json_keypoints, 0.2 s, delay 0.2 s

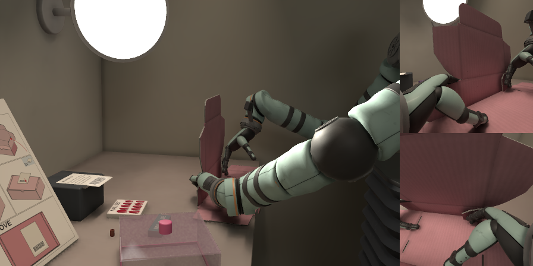R 491 -215 838, -20 71 -68, 82 -26 -51, 81, tips 13 -11 103, 18 88 105, 3 90 105. L 546 -69 803, 1 -82 -57, -87 27 -41, 64, tips 21 -3 105, 18 -81 105, 3 -78 105. Base. Camera 424 884 1120, 16 -97 -17, -99 -17 3
{"right": {"points": [515.3, -299.7, 919.8, 450.1, -201.8, 864.2, 532.4, -227.9, 812.6], "thumb": [12.8, -10.7, 103.2], "index": [17.6, 87.5, 104.8], "middle": [3.2, 89.5, 105.5]}, "left": {"points": [544.6, 30.2, 871.6, 509.0, -57.0, 786.3, 582.1, -80.0, 820.6], "thumb": [20.8, -3.1, 105.1], "index": [17.8, -81.0, 105.1], "middle": [3.3, -78.5, 105.1]}, "base": [0.0, 0.0, 0.000]}

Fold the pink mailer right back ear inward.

{"right": {"points": [488.6, -321.0, 930.7, 420.6, -228.5, 869.5, 506.6, -251.0, 822.5], "thumb": [12.6, -10.3, 103.3], "index": [18.1, 91.6, 103.1], "middle": [3.5, 90.3, 106.0]}, "left": {"points": [542.6, 28.7, 863.6, 505.0, -58.6, 778.3, 580.9, -82.5, 813.9], "thumb": [12.4, 0.5, 104.7], "index": [17.9, -79.8, 105.3], "middle": [3.3, -78.2, 105.1]}}
